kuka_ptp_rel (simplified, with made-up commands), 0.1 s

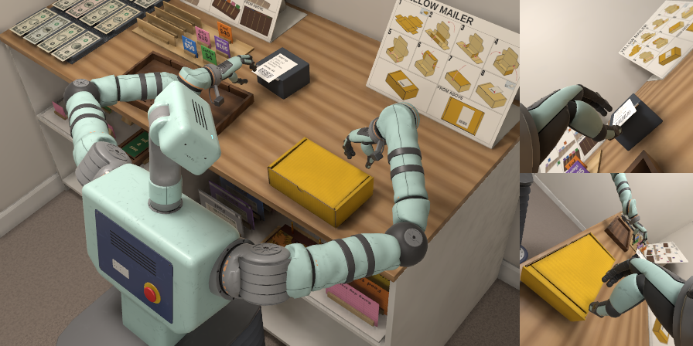R joints 77 48 -38 83 129 -99 -11, 572 -119 937, 0 0 -100, 5 100 0, 40, tips 13 13 104, 18 66 105, 4 66 105. L joints 59 80 -56 98 7 -27 97, 680 342 913, 63 -8 -77, -76 11 -64, 28, tips 13 -19 105, 18 -60 105, 4 -61 105. Torso joints 166. Base. Camera -467 -837 2230, 48 49 -72, 65 -75 -8

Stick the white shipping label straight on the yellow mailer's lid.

R: PTP_REL {A1 -0.04, A2 0.07, A3 0.03, A4 0.14, A5 0.00, A6 0.02, A7 0.05}
R: GRIP(40.6)
L: PTP_REL {A1 -2.67, A2 -1.89, A3 2.85, A4 -0.89, A5 -4.53, A6 0.73, A7 1.33}
L: GRIP(22.5)
L: SET_thumb({thumb_x 0.0, thumb_y -5.5, thumb_z -1.9})
L: SET_index({index_x 0.0, index_y 2.5, index_z -1.5})
L: SET_middle({middle_x 0.0, middle_y 1.0, middle_z -0.5})
